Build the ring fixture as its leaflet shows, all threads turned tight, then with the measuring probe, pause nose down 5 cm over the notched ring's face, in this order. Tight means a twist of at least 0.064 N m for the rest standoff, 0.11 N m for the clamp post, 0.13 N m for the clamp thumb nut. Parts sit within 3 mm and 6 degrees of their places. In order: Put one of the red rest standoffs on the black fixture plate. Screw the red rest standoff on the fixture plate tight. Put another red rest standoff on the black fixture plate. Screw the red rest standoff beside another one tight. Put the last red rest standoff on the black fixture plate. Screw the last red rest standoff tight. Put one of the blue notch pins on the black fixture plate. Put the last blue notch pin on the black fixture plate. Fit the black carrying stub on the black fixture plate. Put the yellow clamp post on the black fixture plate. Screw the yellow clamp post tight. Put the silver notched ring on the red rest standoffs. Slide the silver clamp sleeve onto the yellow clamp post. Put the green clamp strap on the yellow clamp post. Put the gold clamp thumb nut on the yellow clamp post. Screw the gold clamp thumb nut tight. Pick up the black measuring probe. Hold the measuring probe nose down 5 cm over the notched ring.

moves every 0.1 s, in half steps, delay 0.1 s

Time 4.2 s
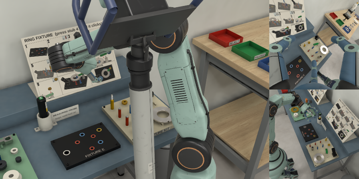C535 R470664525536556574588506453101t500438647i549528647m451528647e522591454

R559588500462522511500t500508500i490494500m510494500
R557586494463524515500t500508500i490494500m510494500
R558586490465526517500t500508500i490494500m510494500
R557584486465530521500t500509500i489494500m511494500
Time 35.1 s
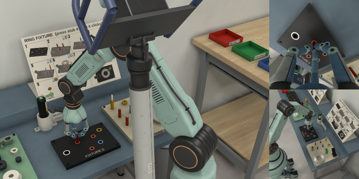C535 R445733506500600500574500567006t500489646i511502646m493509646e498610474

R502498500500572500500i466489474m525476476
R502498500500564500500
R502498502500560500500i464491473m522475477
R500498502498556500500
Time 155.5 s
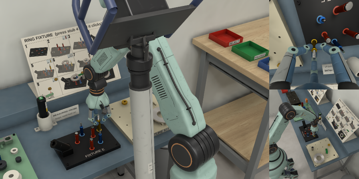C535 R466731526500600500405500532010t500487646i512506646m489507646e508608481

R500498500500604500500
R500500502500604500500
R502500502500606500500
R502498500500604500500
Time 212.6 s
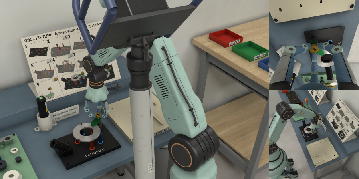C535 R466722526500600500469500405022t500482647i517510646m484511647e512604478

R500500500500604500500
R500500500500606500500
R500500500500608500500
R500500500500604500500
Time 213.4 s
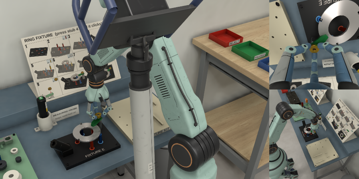C535 R466722526501600500406501535022t500481647i517509646m484511647e512604478

R500500500500606500500m516488491
R500500500500606500500
R500500500500606500500
R500500500502606500500
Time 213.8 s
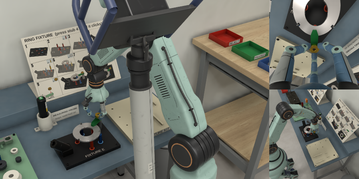C535 R466722526501600500460500592022t500481647i517509646m484510647e511604478

R500500500502608500500
R502498500500606500500
R502500502500606502500
R500500500500606500500
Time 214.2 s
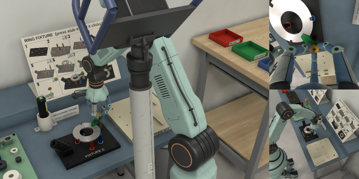C535 R466722526501600500530500595022t500481647i517509646m484510647e511604478

R500498500500604500500
R500500500500606500500
R500500500502608500500
R500500500502606500500i483493492
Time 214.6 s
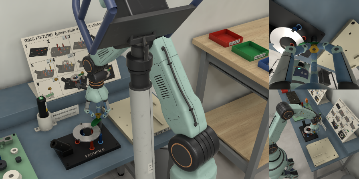C535 R466722526501600500594499535022t500481647i517509646m484510647e511604478

R502500500500606500500
R502500500500604500500
R500500500500590500500
R500498500500570500500
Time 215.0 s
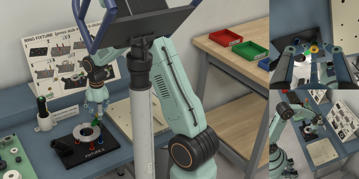C535 R466722526500600500592500461022t500481647i516510646m483510647e512604478

R500500500500538500500
R500500500500512500500
Ri485491492
hold
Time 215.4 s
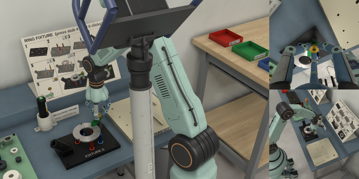C535 R466722526500600500584500446022t500481647i516510646m483510647e512604478

Rt500511495i488493494m513492493
R500500500500496500500t500504498i496498498m504497498
R500500500500490500500t500499500i501501500m499500500
R500500500500486500500t500497500i503502500m497501500
R500500500500478500500t500495500i504502500m496503500
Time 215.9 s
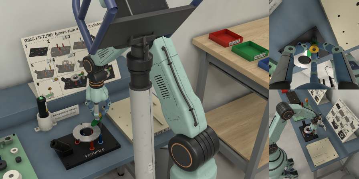C535 R466722526500600500588500452026t500479647i518511646m481510647e512604478

R500500500500458500500t500493500i506503500m495504500
R500500500500436500500t500495500i504502500
R500500500500414500500t500498499m498501499
R500500500500398500500
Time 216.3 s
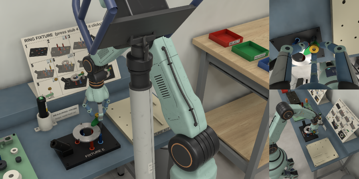C535 R466722526500600500600500496038t500473647i523514646m477513647e512604478

R500500500500390500500t500501500
R500500500500390500500
R500500500500390500500
R500500500500388500500
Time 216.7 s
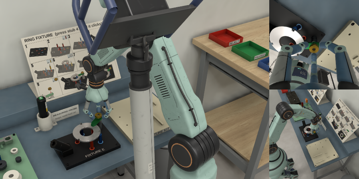C535 R466722526500600500577500564037t500474647i523514646m477513646e511604478

R500500500500390500500
R500500500500390500500
R500500500500388500500
R500500500500388500500
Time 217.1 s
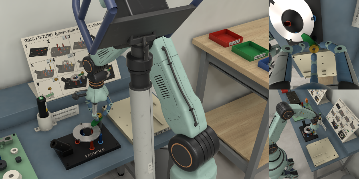C535 R466722526500600500493500600037t500474647i523514646m477513646e512604478

R500500500500390500500
R500500500500390500500
R500500500500388498500
R500500500500388498500
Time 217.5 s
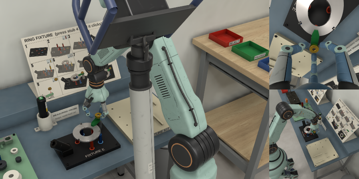C535 R466722526500600501421500561037t500474647i523514646m477513646e512604478

R500500500500388500500
R502500500498388500500
R500500500500390500500
R500500500500390500500
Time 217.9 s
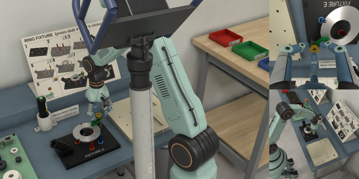C535 R466722526500600500400500491037t500474647i523514646m477513646e512604478

R500500500500388500500
R500500500500388500500
R500500500500388500500
R500500500500390500500
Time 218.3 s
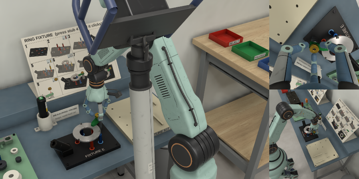C535 R466722526500600500449500414037t500474647i523514646m477513646e512604478

R500500500500390500500
R500500500500394500500
R500500500500410500500
R500500500500430500500
